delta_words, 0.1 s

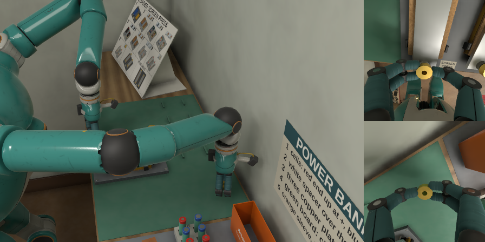R 132 820 839, 6 100 5, -19 6 -98, 18, tips 0 -19 129, 12 15 131, -12 17 131. L -269 822 1059, -1 100 -1, 32 0 -95, 18, tips 0 20 129, 12 -16 130, -12 -15 130. Base. Camera 1690, 1 58 82, 100 -1 0

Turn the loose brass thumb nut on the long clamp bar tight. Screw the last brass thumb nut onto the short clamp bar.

R left 24 up 14 away 18 ccw 22 close 15t500505498i500496498m500496499 L right 0 cw 29 close 15t500494498i500503499m500504498
